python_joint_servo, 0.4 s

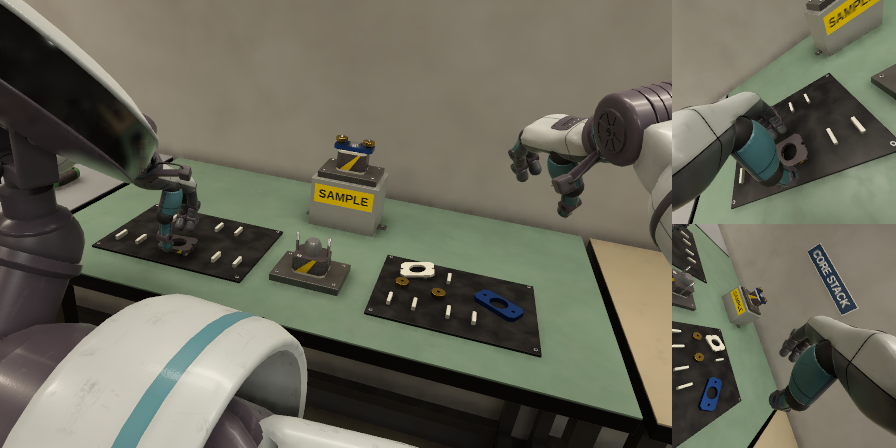R joints -14 96 74 116 87 -49 -13, 717 -421 1143, 55 -14 -82, 66 68 32, 68, tips 21 14 153, 34 102 155, 9 102 155. L joints 138 63 -100 129 59 -79 79, 679 236 907, 0 1 -100, -99 -16 -1, 67, tips 21 -14 153, 29 -103 155, 6 -102 154. Torso joints 290. Base. Camera -98 -341 1412, 86 27 -44, 34 -94 9
right.servo_j([-0.244, 1.674, 1.285, 2.025, 1.523, -0.856, -0.235])
right.gripper.move(0.068)
right.move_thumb(0.021, 0.014, 0.153)
right.move_index(0.034, 0.102, 0.155)
right.move_middle(0.009, 0.102, 0.155)
left.servo_j([2.410, 1.096, -1.740, 2.244, 1.023, -1.384, 1.376])
left.gripper.move(0.067)
left.move_thumb(0.021, -0.014, 0.153)
left.move_index(0.029, -0.103, 0.155)
left.move_middle(0.006, -0.102, 0.154)
torso.move(0.290)
base.move(0.000, 0.000, 0.000)

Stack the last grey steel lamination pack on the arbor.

right.gripper.move(0.069)
left.servo_j([2.377, 1.096, -1.748, 2.247, 0.983, -1.371, 1.394])
left.move_index(0.029, -0.102, 0.155)
